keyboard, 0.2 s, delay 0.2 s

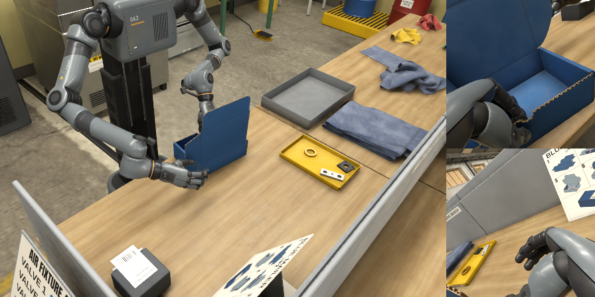R -40 851 883, 63 37 69, 72 5 -69, 48, tips 17 15 123, 27 79 124, 6 79 124, -15 79 121. L -34 927 1166, -20 97 -14, -55 1 83, 0, tips 17 -40 123, 24 -55 124, 6 -53 125, -13 -51 122. Base. Camera 1804, 4 65 76, 100 -5 0

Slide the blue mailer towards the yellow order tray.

R> a16 f3 w21 x1 L> f5 i2 j1
